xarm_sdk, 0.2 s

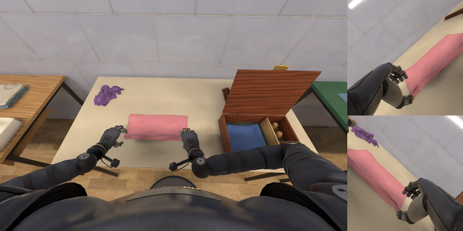R 365 -54 82, 36 7 -93, 91 19 37, 44, tips 15 17 124, 21 76 126, 4 77 125, -13 77 122, -28 79 109. L 380 274 82, 36 -9 -93, -90 23 -37, 44, tips 15 -18 124, 22 -76 125, 4 -77 125, -13 -77 122, -28 -79 109. Base. Head 0 57. Camera 120 0 707, 54 0 -84, 0 -100 0
right.set_servo_cartesian([365.2, -53.9, 81.7, 158.3, 0.5, 101.9])
right.set_gripper_position(392)
right.move_thumb(15.2, 17.3, 124.4)
right.move_index(21.4, 76.1, 125.5)
right.move_middle(3.9, 77.0, 125.5)
right.move_ring(-12.7, 77.2, 121.8)
right.move_little(-28.0, 78.7, 109.4)
left.set_servo_cartesian([380.3, 274.3, 81.7, -158.3, 0.2, -104.3])
left.set_gripper_position(389)
left.move_thumb(14.9, -17.5, 124.2)
left.move_index(21.5, -76.2, 125.1)
left.move_middle(3.6, -76.8, 125.2)
left.move_ring(-12.7, -77.2, 121.9)
left.move_little(-27.7, -78.9, 109.4)
base.move(0.0, 0.0, 0.0)
head.move(0.0, 57.2)

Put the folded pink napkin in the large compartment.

right.set_servo_cartesian([366.1, -52.0, 87.0, 159.5, 0.3, 103.9])
right.set_gripper_position(395)
right.move_thumb(15.4, 17.1, 124.4)
right.move_index(21.4, 75.6, 125.5)
right.move_middle(3.9, 76.6, 125.4)
right.move_ring(-12.7, 76.9, 121.8)
right.move_little(-27.9, 78.2, 109.3)
left.set_servo_cartesian([383.6, 273.9, 87.5, -159.5, 0.3, -106.2])
left.set_gripper_position(393)
left.move_thumb(15.0, -17.5, 124.2)
left.move_index(21.5, -75.7, 125.1)
left.move_middle(3.7, -76.4, 125.1)
left.move_ring(-12.7, -76.9, 121.9)
left.move_little(-27.6, -78.3, 109.4)
